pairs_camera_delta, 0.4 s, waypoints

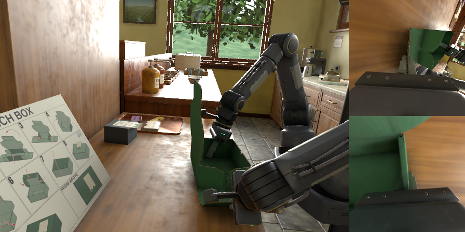R 138 147 1018, -36 90 23, -2 -26 97, 9. L 152 223 656, -4 45 89, 2 -89 45, 2. Base. Camera 419, 5 -96 -26

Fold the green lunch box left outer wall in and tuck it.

R: position x=-2 y=+9 z=+2 rotation rx=-0.2 ry=+0.0 rz=+1.7 grip=-9 | L: position x=+2 y=-36 z=+5 rotation rx=-11.9 ry=-0.6 rz=-0.4 grip=-2 | base forward=+0 left=+0 turn_left=+0.0
